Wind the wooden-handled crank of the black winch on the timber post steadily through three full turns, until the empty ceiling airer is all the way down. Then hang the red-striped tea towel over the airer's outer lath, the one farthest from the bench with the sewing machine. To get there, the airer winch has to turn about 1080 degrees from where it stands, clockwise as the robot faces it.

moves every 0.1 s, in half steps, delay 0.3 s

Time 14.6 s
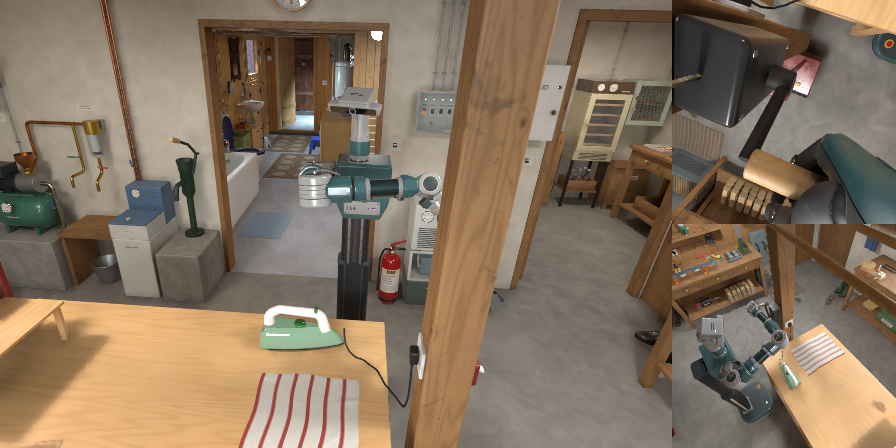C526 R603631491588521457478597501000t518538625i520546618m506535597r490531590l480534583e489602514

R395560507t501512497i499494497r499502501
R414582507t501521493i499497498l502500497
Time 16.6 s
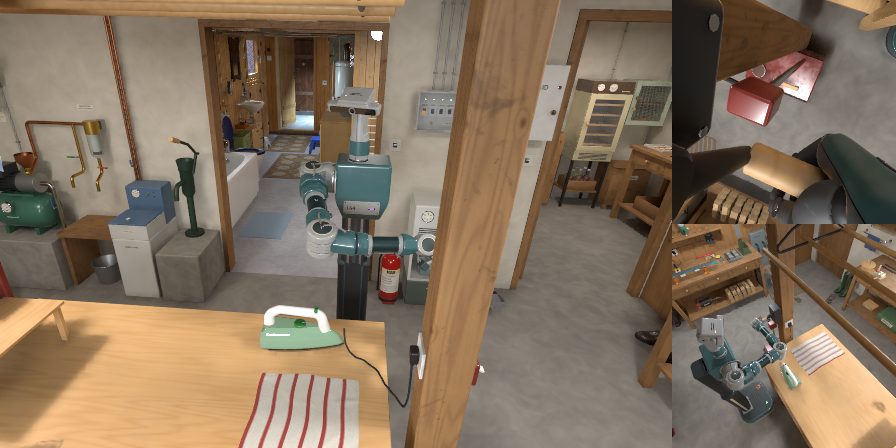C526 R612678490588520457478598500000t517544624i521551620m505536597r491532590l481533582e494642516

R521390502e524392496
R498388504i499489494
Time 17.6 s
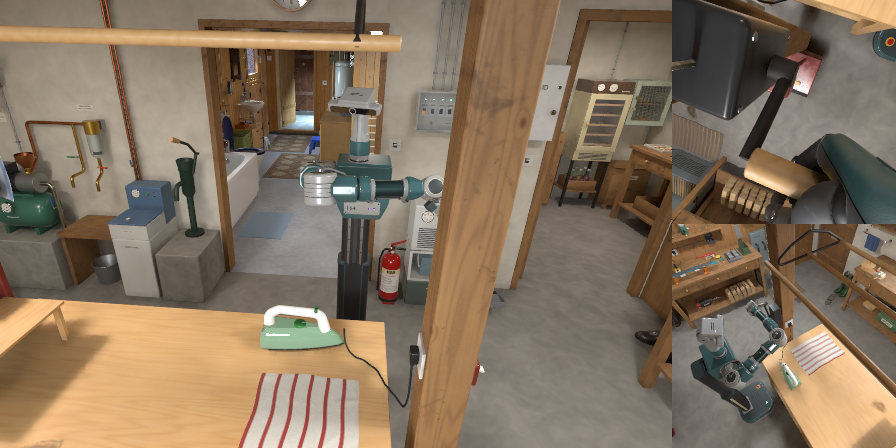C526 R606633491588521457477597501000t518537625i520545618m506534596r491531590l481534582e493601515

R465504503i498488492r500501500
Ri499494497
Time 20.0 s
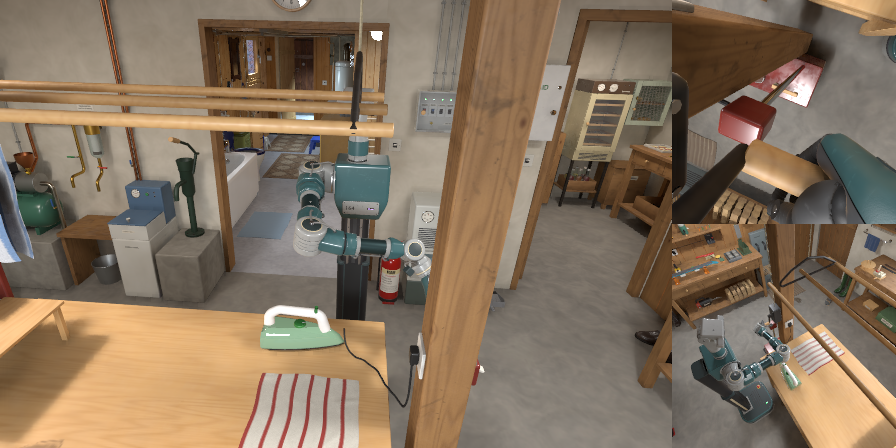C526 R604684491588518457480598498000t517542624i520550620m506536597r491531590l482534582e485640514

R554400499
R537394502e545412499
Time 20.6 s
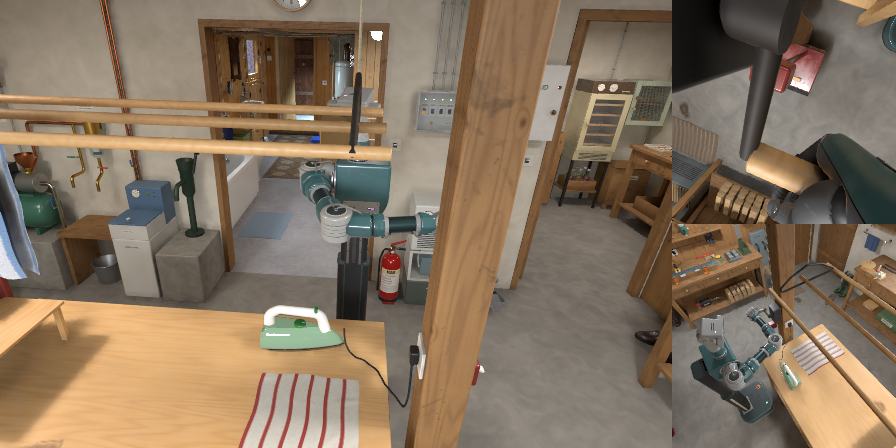C526 R621658490588521457477597501000t517542624i520550620m506536597r491532590l482534582e505629516

R425414508i500486492
R409428509i500486491r501498496l501500501
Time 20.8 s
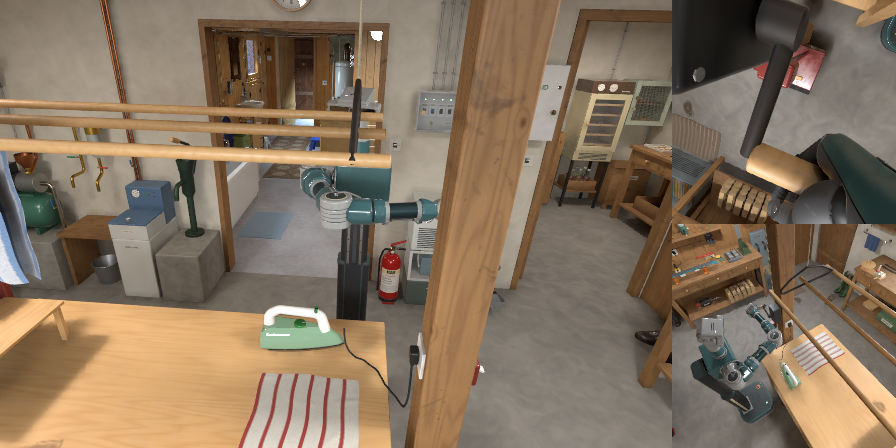C526 R620647490588521457477597500000t517542624i520550620m506536597r490532590l482534582e505618515

R395454509r502498496e408486493
R390476507r503497496
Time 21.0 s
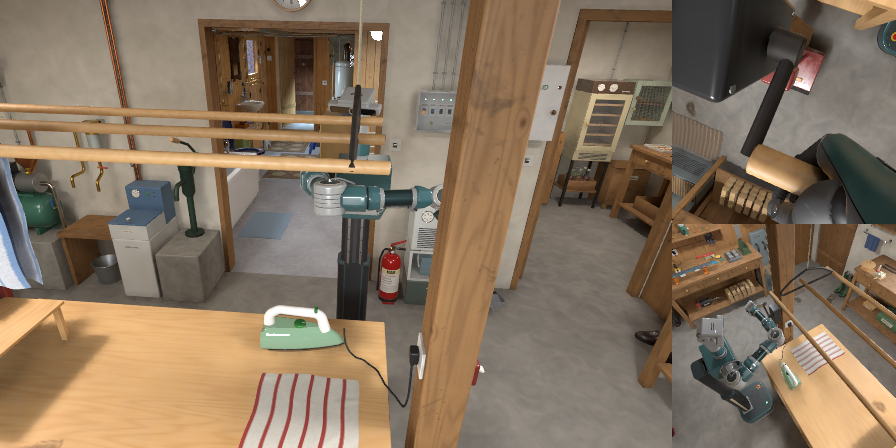C526 R614638490588521457477597500000t517542624i520549620m506536597r490532590l481534582e500608514

R386502507i498486491l502500501
R385526504i499488494r501498501
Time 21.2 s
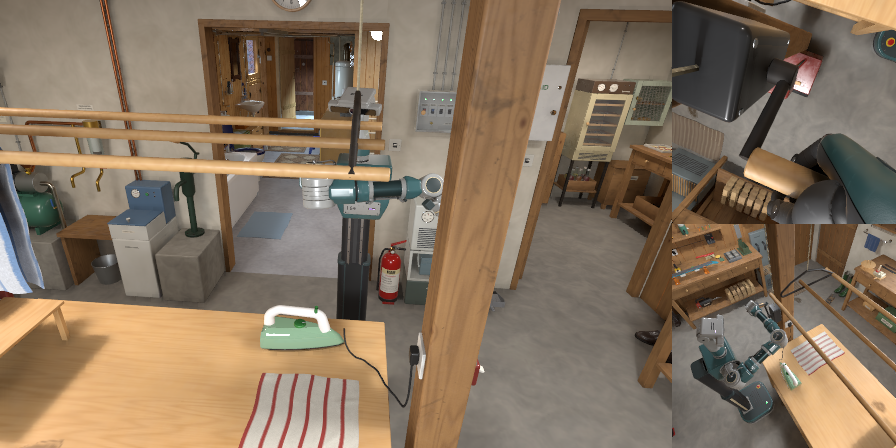C526 R605632491588520457478597500000t518541624i521549619m506536597r490532589l481534582e491603514

R392552503i499491496r498500504l502499499
R404576505i499492497r497502505l501499498
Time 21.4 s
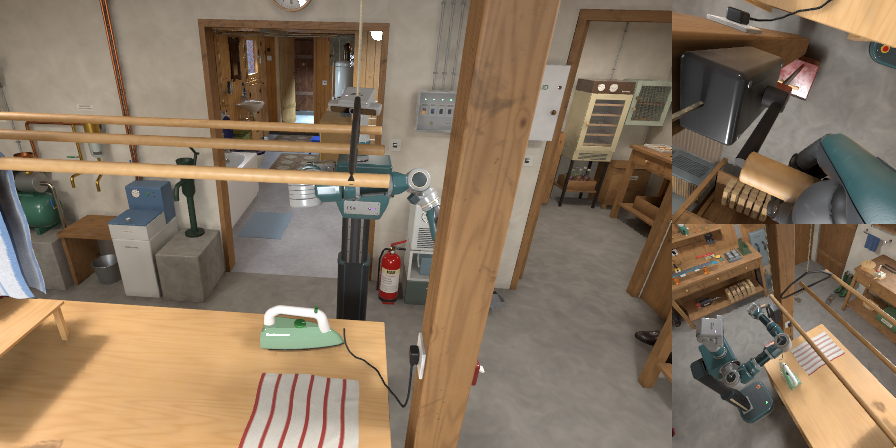C526 R595629492588521457477597501000t518541624i521549619m506536597r492530587l480534584e481602514

R429594505i499493497r498503502l501500498
R448604506l501501500
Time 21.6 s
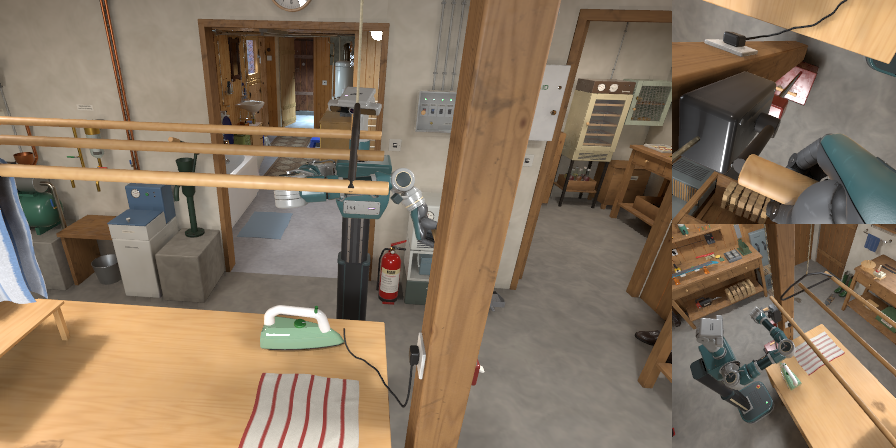C526 R583631493588521457477597501000t518540625i521548619m506535597r493529588l481534584e471604514

R470612508t502522491r500500499
R490618506
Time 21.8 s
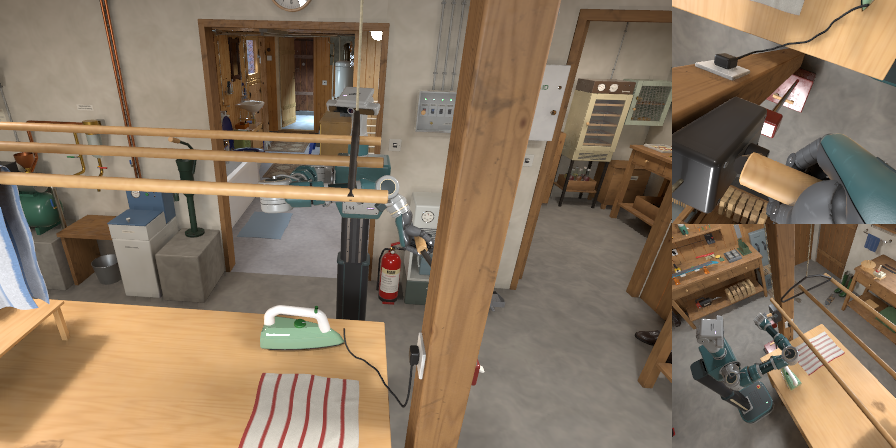C526 R573638493588522457476597501000t518541624i523548620m506535597r490530591l481533583e461608515

R513616504t502522491e510566498
R533614505e529564494
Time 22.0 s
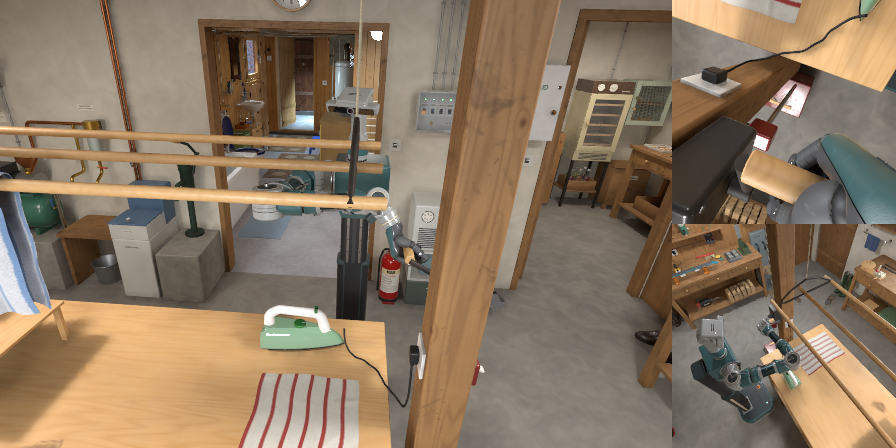C526 R568648493588522457476597501000t518541624i522549620m506535597r490532591l481533582e455614517

R556604503t502523491
R578594500
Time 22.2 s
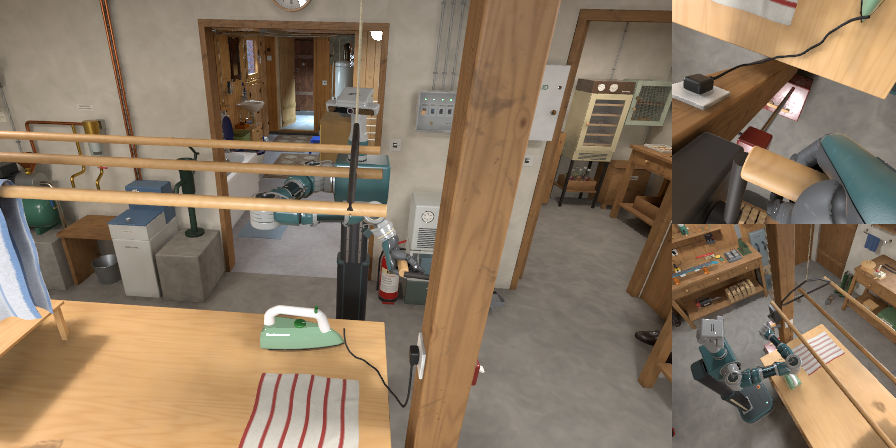C526 R567659493588522457476597501000t518542624i521549620m506536597r490531591l481533583e453621517

R597574498
R610554498
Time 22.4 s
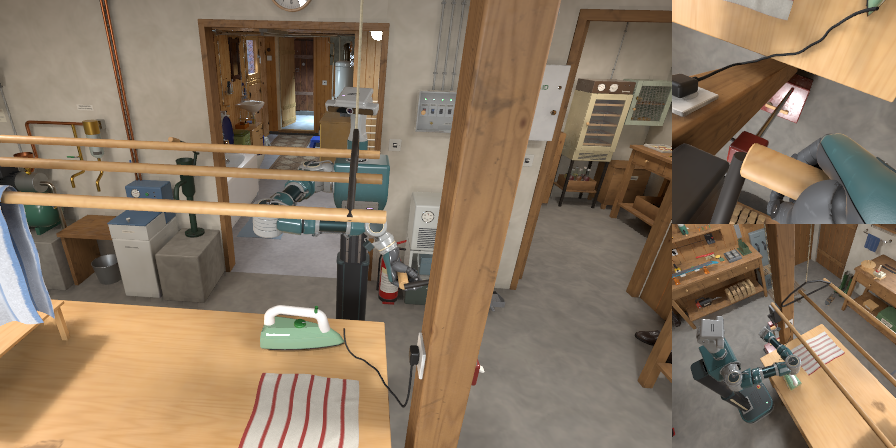C526 R570670493588522457476597501000t518542624i521549620m506536597r490531591l481533583e455626516

R606530498e597516492
R595510497
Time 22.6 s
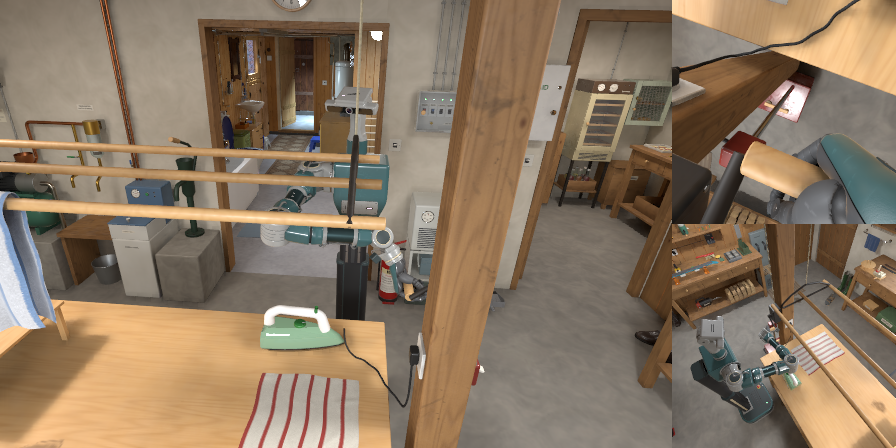C526 R577679493588521457477597500000t518542625i522550620m506536597r490531591l481533583e461633516

R572494499
R549488499e551500500
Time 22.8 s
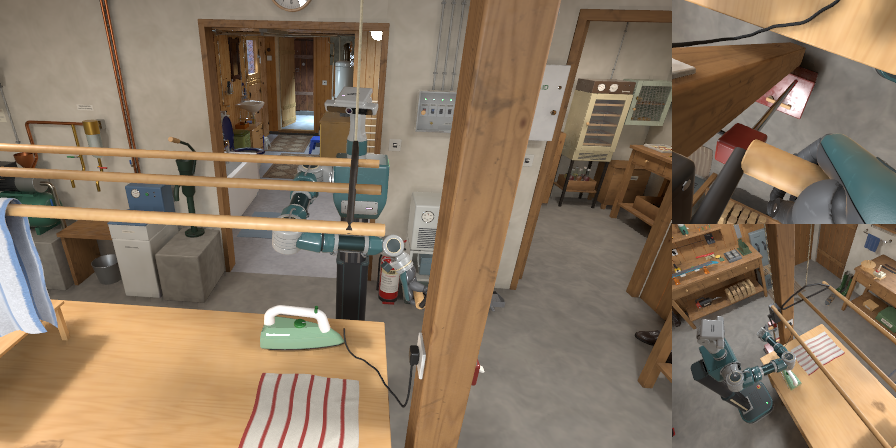C526 R586684492588520457478597499000t518542625i522550620m506536597r490531591l481533583e470639515

R528486502e531496500
Re528490498
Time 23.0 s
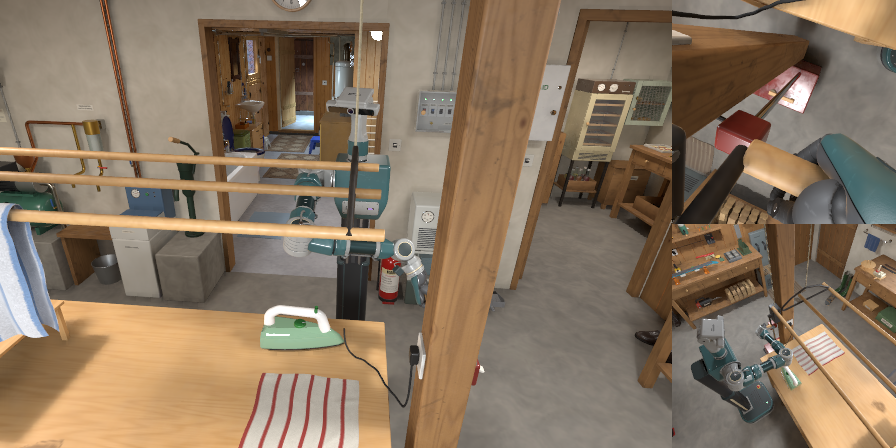C526 R594686492588519457478598499000t517542625i522550620m506536597r490531591l481533583e478641514

R524486501
hold
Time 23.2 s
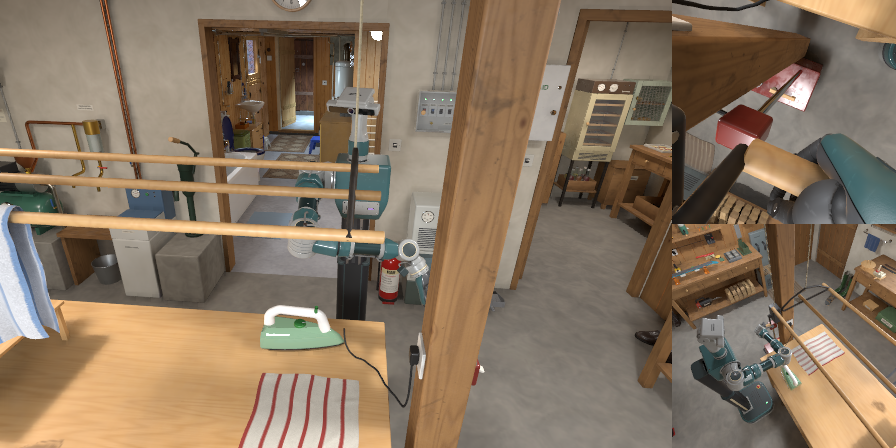C526 R596686492588519457479598498000t517542625i522550620m506536597r490531591l481533583e481642515

Rt500507497i500509505m499509517r499510516l498509514
Rt497481499i500516505m498530528r498528528l490532526
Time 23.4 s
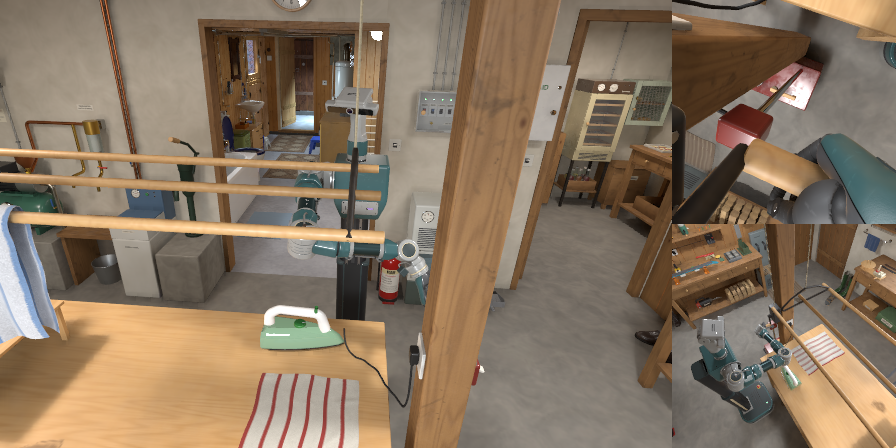C526 R596686492589518457479598498000t517542625i522550620m506536597r490531591l481533583e481643515

Rt496471498i501521504m498532524r497533524l492532522
Rt496463497i500520501m499528510r499530511l495529510
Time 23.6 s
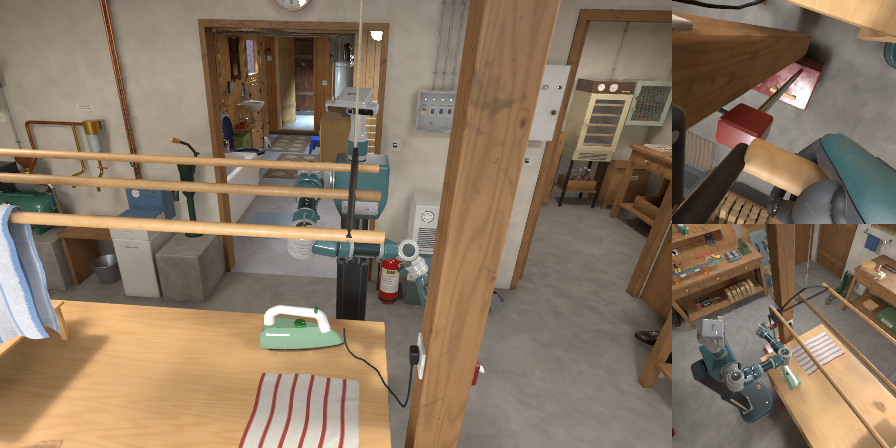C526 R596686492589518458479598498000t517543625i522550621m506536597r490532592l481534583e481643515

Rt499478500i499518500m500521503r499526505l499520502
Rt501491501i499513500m500517501r500517503l500517501
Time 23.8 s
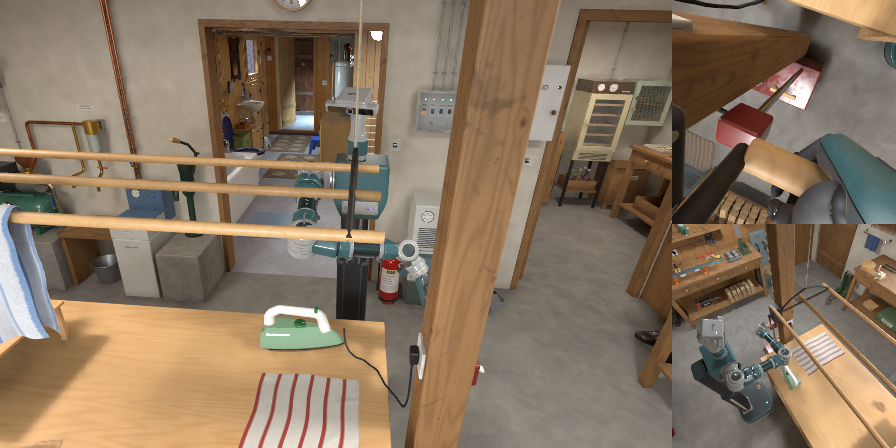C526 R596686492589518458479598498008t516535624i522562625m504555620r488550614l476554605e481643515

R522486500t501500502r500512501
Rl500505500
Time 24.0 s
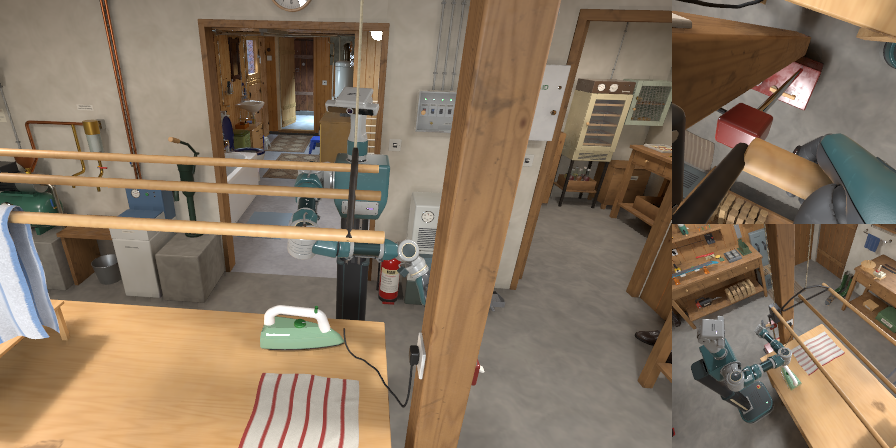C526 R596686492589518458479598498046t514512623i522575626m504571624r488569620l473571609e481643515

Rl500503499
hold
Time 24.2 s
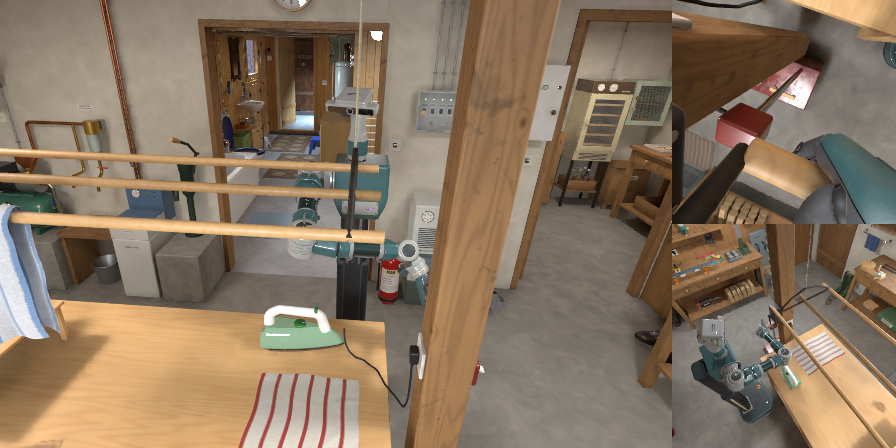C526 R596686492589518458479598498061t515507624i521583626m504582625r488581622l473582610e481643515

R519484502
R489480514l500501500
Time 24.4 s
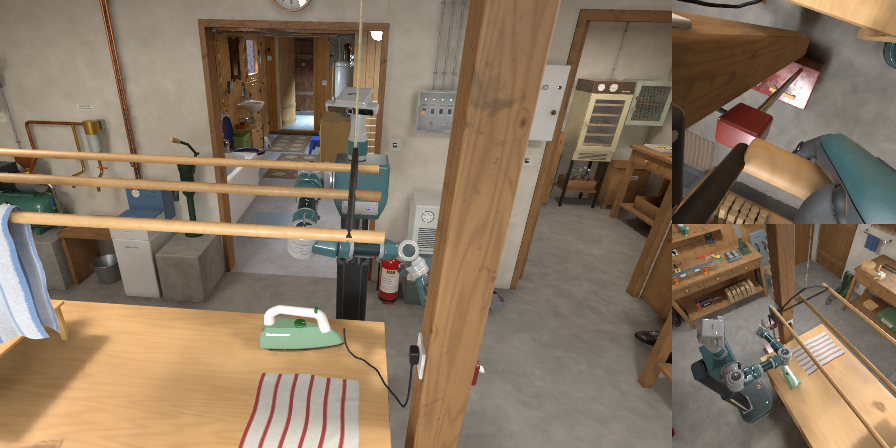C526 R596686492589518458479598498061t515509625i521585626m504585625r488584621l473585610e481643515

R454474531
R425474539506504510500
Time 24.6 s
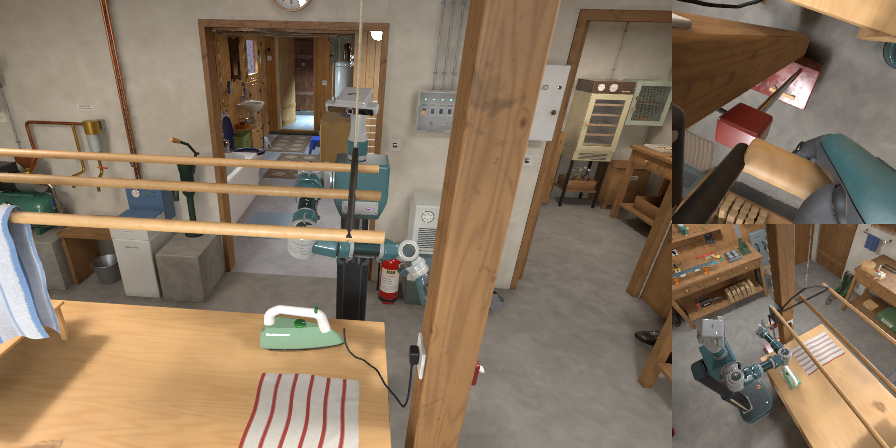C526 R596686492589518458479598498061t515509625i521585626m504585625r488585621l472586609e481643515

R410488539506502512500
R405492527505502513500
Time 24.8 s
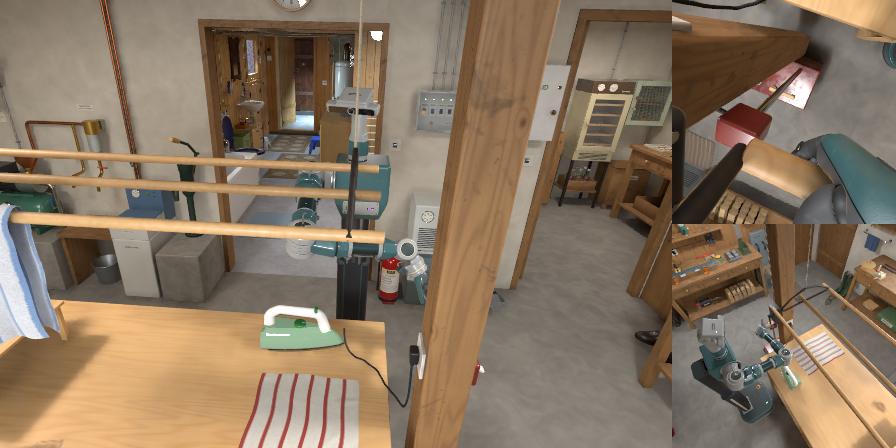C526 R594684493589518458480598498061t515509625i521585626m504585625r488585621l472587609e480643515

R404496516505500518500e428464507
R405498503503500526500e435450506
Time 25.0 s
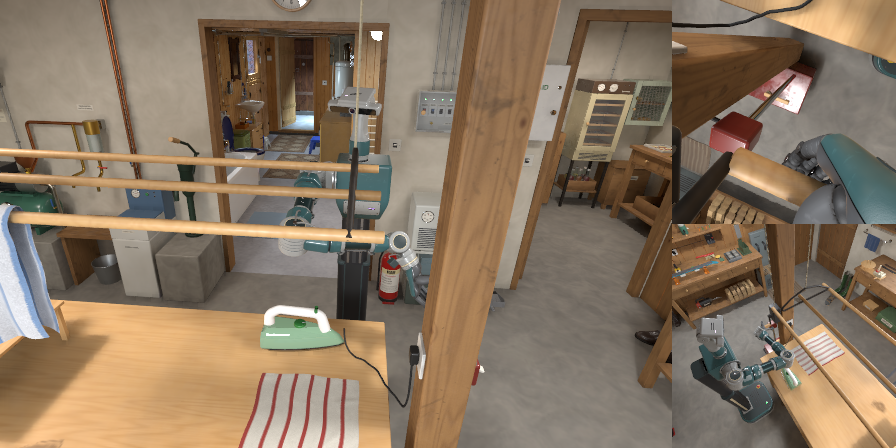C526 R586682497588521457477597500061t515509625i521585626m504585625r488585621l472587609e473641515

R405500494502500532500e446444507
R406504488504500538500e456444508
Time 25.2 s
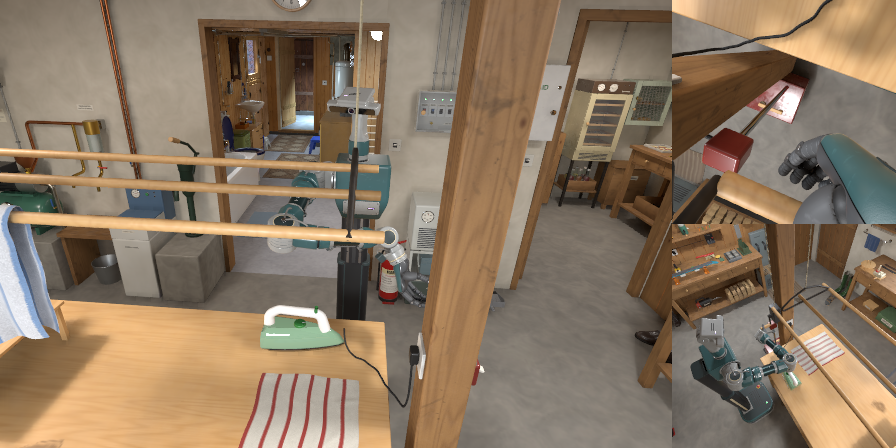C526 R576681499587525457473596501061t515509625i521585626m504585625r488585621l472587609e465639516

R405508481504498542500e458444509
R403512475503498544500e469450509
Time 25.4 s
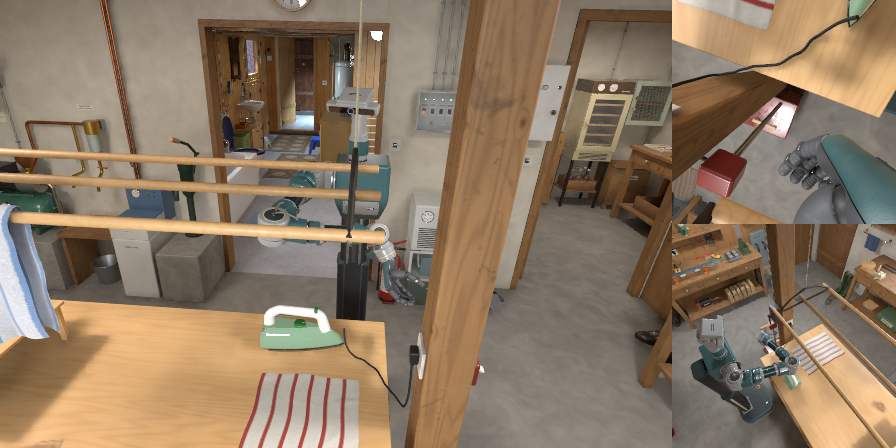C526 R565681499584534457464593502061t515509625i521585626m504585625r488585621l472587609e458634517

R405518472503500544500e474456507
R411528468504500542500
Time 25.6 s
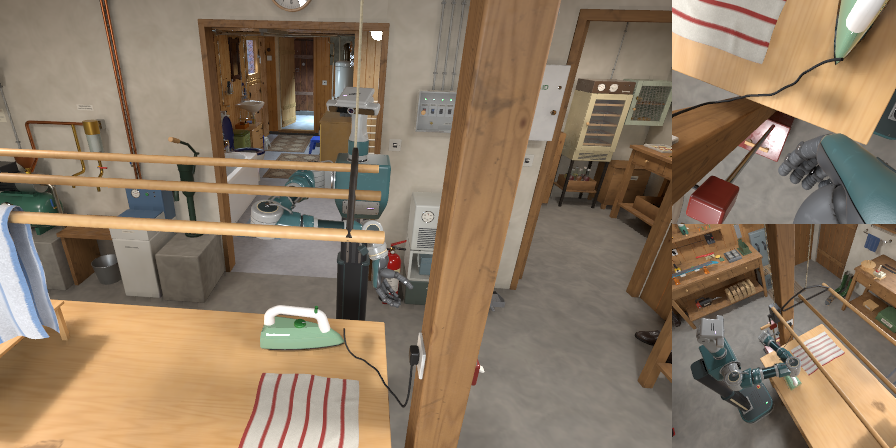C526 R555681498579545458452588503061t515509625i521585626m504585625r488585621l472587609e453628517

R415536463504500542500
R419542461503498544500
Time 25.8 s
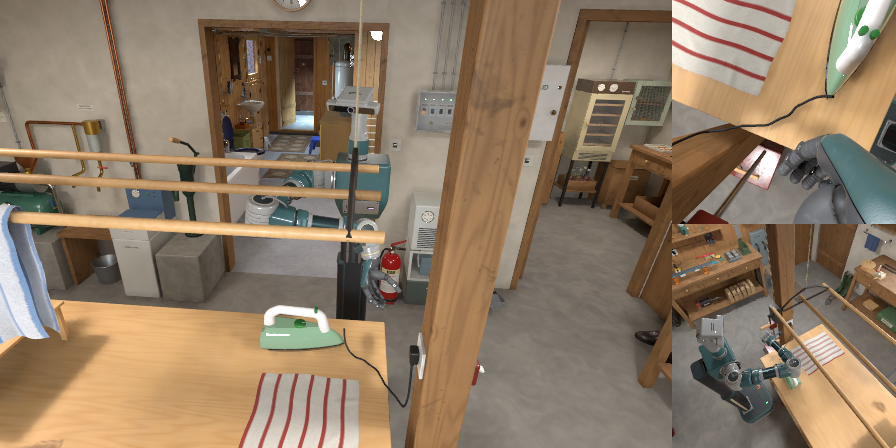C526 R545683495572556459440580504061t515509625i521585626m504585625r488585621l472587609e449623519

R422546460503500544500
R424548459502500541500
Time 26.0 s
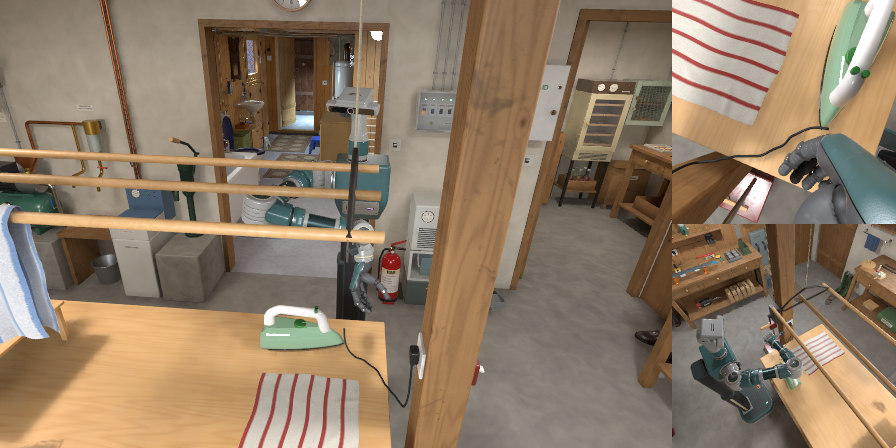C526 R535686491563567460429570505061t515509625i521585626m504585625r488585621l472587609e447619519

R423548456502500541500
R423548456502500541500
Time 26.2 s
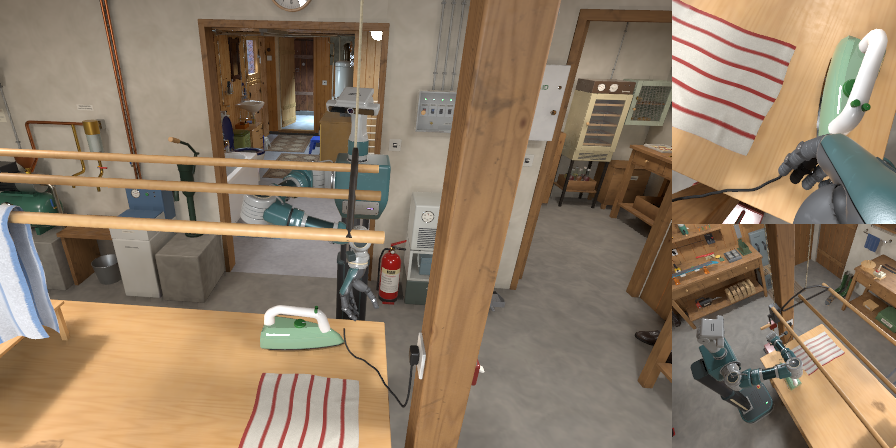C526 R526691487552576461419559505061t515509625i521585626m504585625r488585621l472587609e447618520

R424548459504500542500
R424550459504500542500
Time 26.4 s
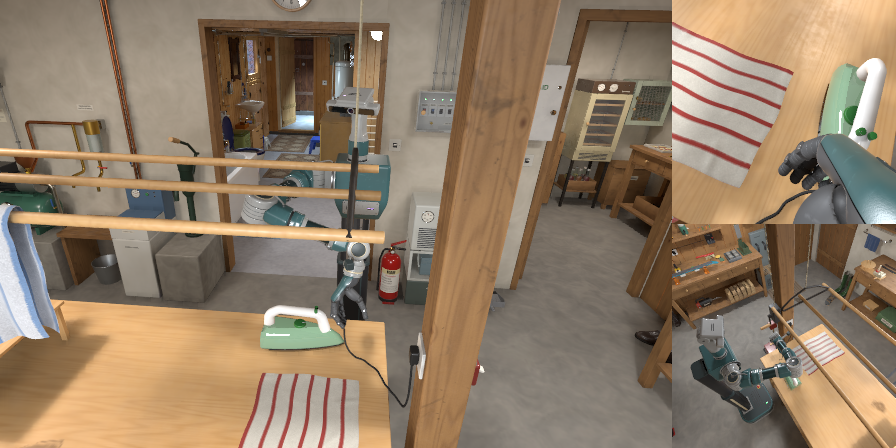C526 R518696483541583462412547506061t515509625i521585626m504585625r488585621l472587609e448618519

R424550459502498541500
R424550459502498541500e537518487
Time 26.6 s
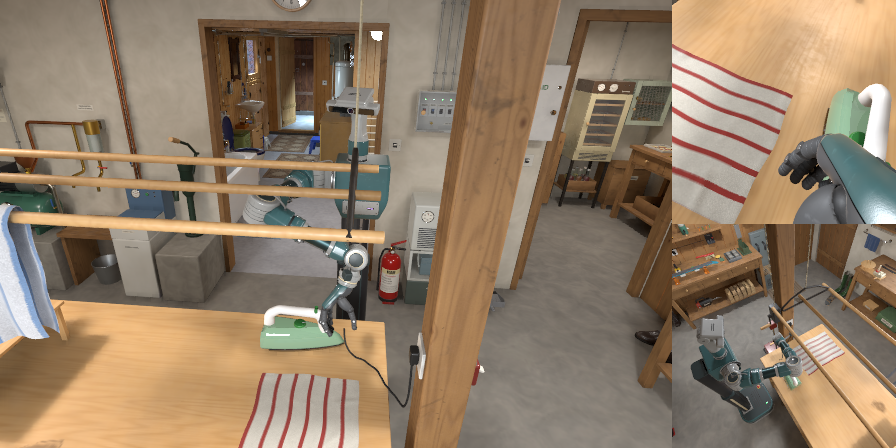C526 R509701478529588463406533507061t515509625i521585626m504585625r488585621l472587609e449619518

R430546462501500538500e538520490
R455528474500500527500e529518492
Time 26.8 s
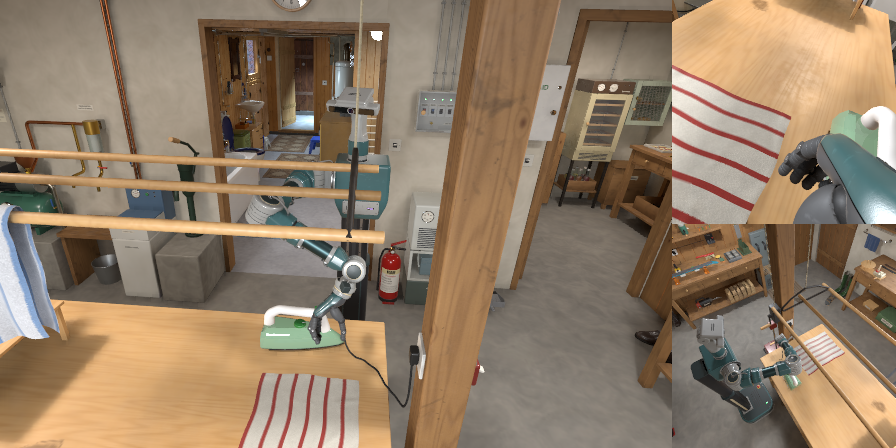C526 R500707474515592465402519507061t515509625i521585626m504585625r488585621l472587609e452620517

Re507510499
hold
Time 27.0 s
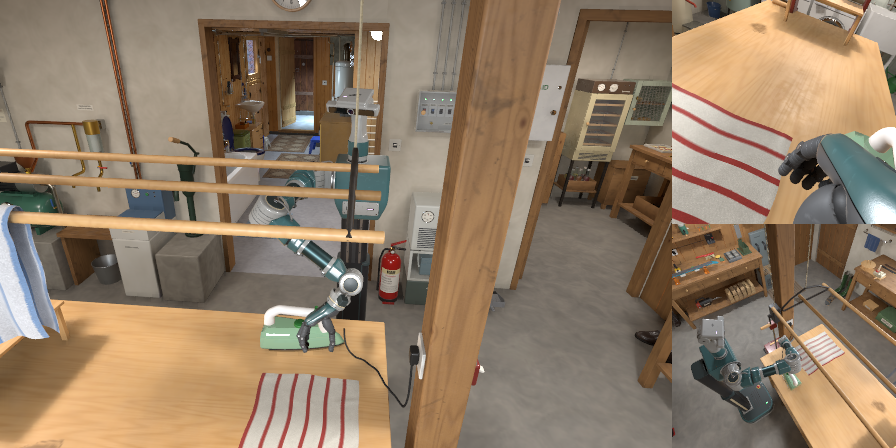C526 R492712469502594466400505506061t515509625i521585626m504585625r488585621l472587609e455622516

hold
hold
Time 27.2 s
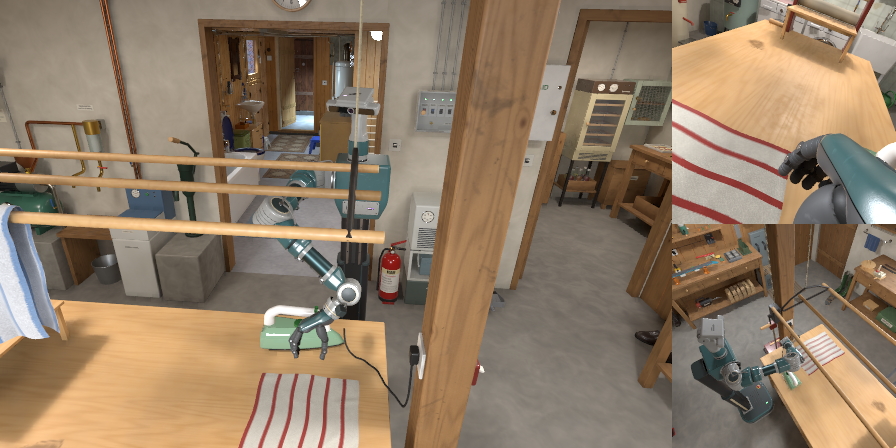C526 R487715467495594467400497506061t515509625i521585626m504585625r488585621l472587609e458623515

hold
R503530488510502498500
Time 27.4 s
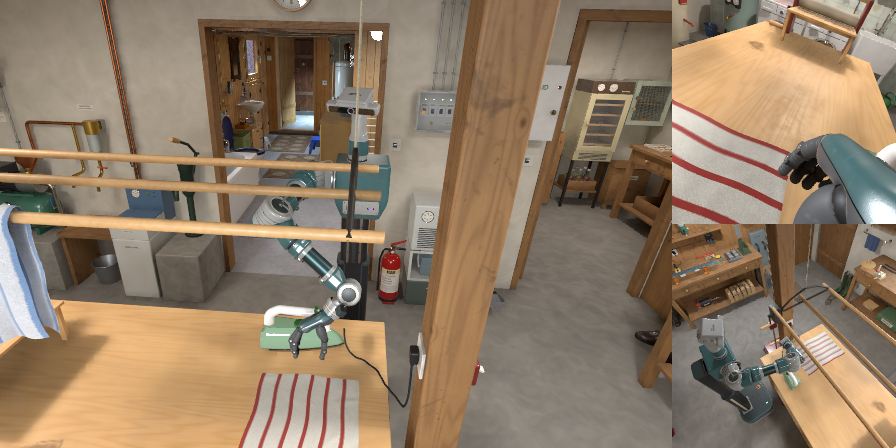C526 R487714467495594466400497506061t515509625i521585626m504585625r488585621l472587609e458624515

R502558477521502499500
R501574470525502499500e536572500
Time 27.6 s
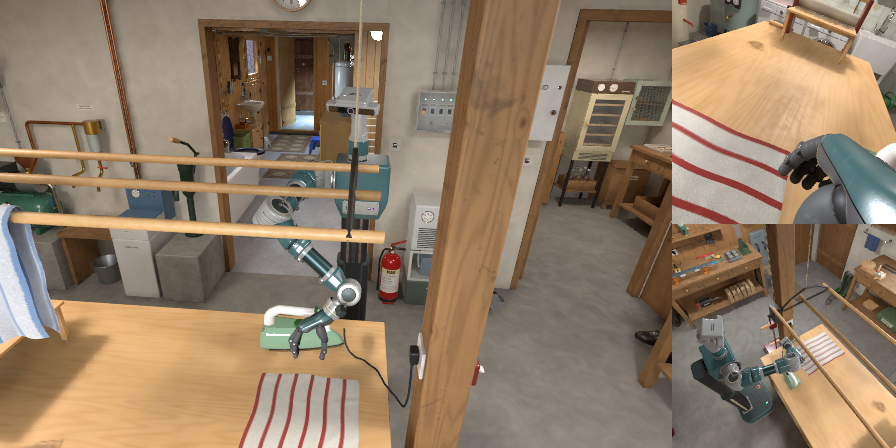C526 R487714467495594466400497506061t515509625i521585626m504585625r488585621l472587609e458624515

R502566472522500500500e530580508
R500558482516500499500e523574511
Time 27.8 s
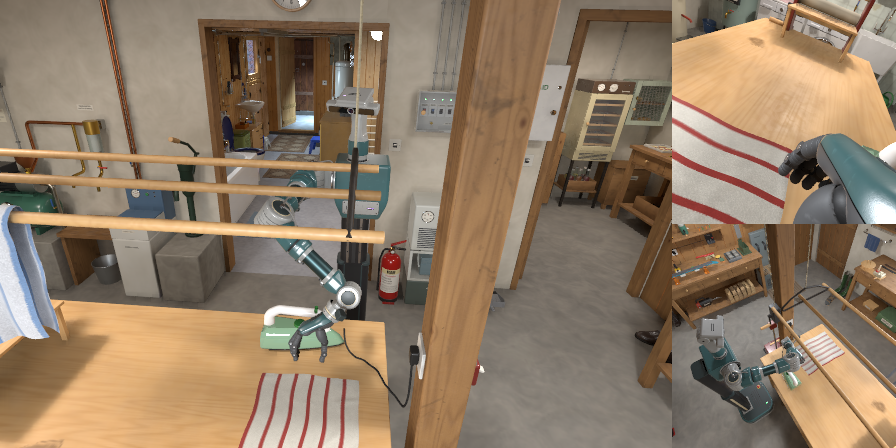C526 R487718466495595471400497507061t515509625i521585626m504585625r488585621l472587609e459626515

R500544491509500500500e522552509
R500534496
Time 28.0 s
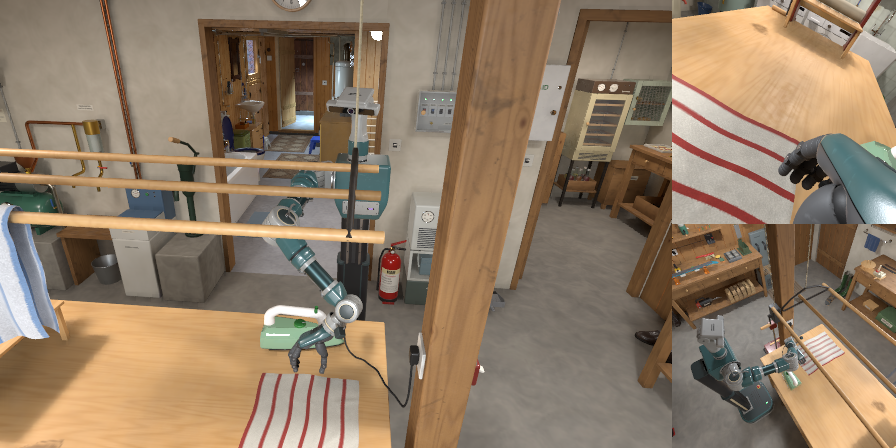C526 R487726463495598480400497507061t515509625i521585626m504585625r488585621l472587609e463632515

R503528499
R502516501500500500500
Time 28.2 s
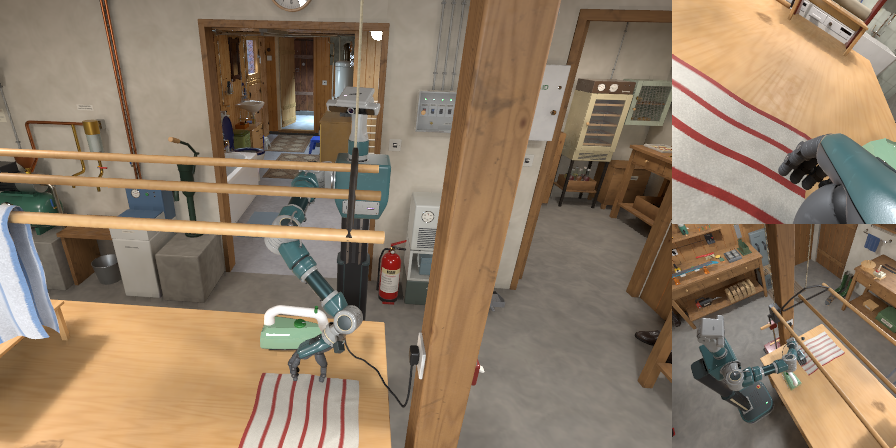C526 R487732461496599485400497507061t515509625i521585626m504585625r488585621l472587609e465640516

R502506501
Rt501500500
